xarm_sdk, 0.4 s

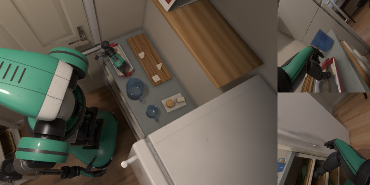R 186 -235 767, 68 73 -11, 66 -67 -36, 96, tips 15 -12 123, 21 106 124, 4 106 125, -13 107 122, -28 104 102. L 252 414 887, 44 -12 -89, -54 75 -37, 39, tips 15 -10 124, 15 -83 125, 6 -44 74, -10 -40 66, -21 -40 59. Base. Camera 348 -225 2089, 3 37 -93, 99 9 7
right.set_servo_cartesian([185.8, -234.8, 766.5, -107.4, -68.1, -26.8])
right.set_gripper_position(850)
right.move_thumb(15.0, -12.1, 123.1)
right.move_index(21.1, 105.7, 124.2)
right.move_middle(4.0, 106.3, 125.3)
right.move_ring(-12.5, 106.7, 121.6)
right.move_little(-28.1, 104.4, 102.2)
left.set_servo_cartesian([251.7, 413.5, 887.2, -157.3, 15.7, -137.9])
left.set_gripper_position(342)
left.move_thumb(15.5, -9.7, 124.4)
left.move_index(14.8, -83.1, 125.5)
left.move_middle(6.3, -43.6, 74.0)
left.move_ring(-9.6, -40.2, 65.7)
left.move_little(-21.4, -39.5, 59.3)
base.move(0.0, 0.0, 0.0)

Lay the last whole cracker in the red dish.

right.set_servo_cartesian([186.0, -234.9, 766.5, -107.5, -68.1, -26.7])
right.move_thumb(14.9, -12.0, 123.1)
left.set_servo_cartesian([326.5, 409.3, 905.5, -163.9, 16.2, -139.7])
left.set_gripper_position(335)
left.move_thumb(15.5, -10.1, 124.4)
left.move_index(14.8, -83.3, 125.5)
left.move_middle(6.3, -43.6, 74.1)
left.move_ring(-9.6, -40.2, 65.8)
left.move_little(-21.2, -39.5, 59.3)
base.move(0.0, -0.1, 0.0)
